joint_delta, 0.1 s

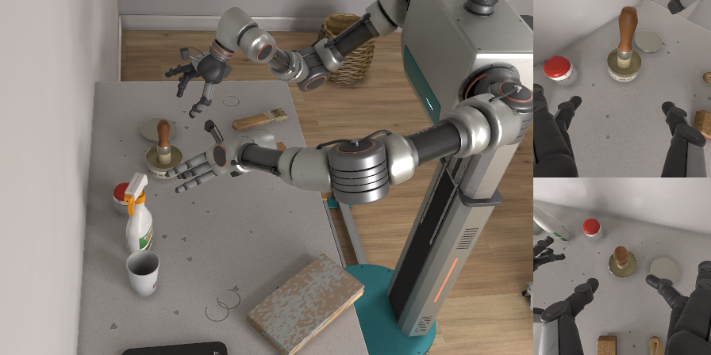R joints 40 6 -32 103 18 -101 110, 685 -120 211, 51 16 -84, 31 -95 0, 69, tips 0 -44 145, 23 101 130, 0 43 147, -23 101 130. L joints 90 26 -118 83 -99 17 -74, 655 17 121, 45 -55 -71, -77 -63 0, 119, tips 0 69 145, 23 -103 129, 0 -67 147, -23 -101 131. Torso joints 858. Base. Camera 782 1153 1193, -18 -70 -69, -98 15 10

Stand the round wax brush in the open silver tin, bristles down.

R490504515567506438505501t500500500i500501500m500500500r500501500 L499500500499502500498501t500500500i500499500m500500500r500498498 B500500500
